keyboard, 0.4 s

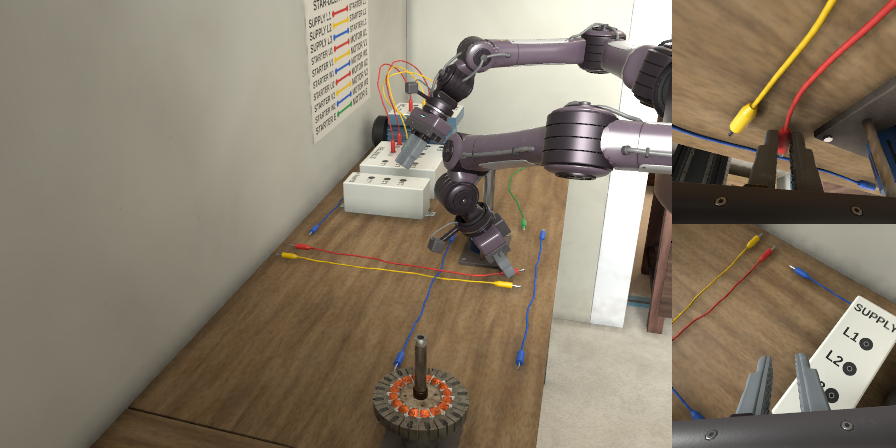R 131 516 1412, -58 78 -23, -38 0 93, 21. L 304 646 1125, 52 85 11, -16 -4 99, 11. Base. Camera 667, -2 43 90, 100 5 0

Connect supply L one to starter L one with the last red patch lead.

R> a42 f10 s34 i9 q19 l9 L> a4 r21 s23 e3 j2 x11
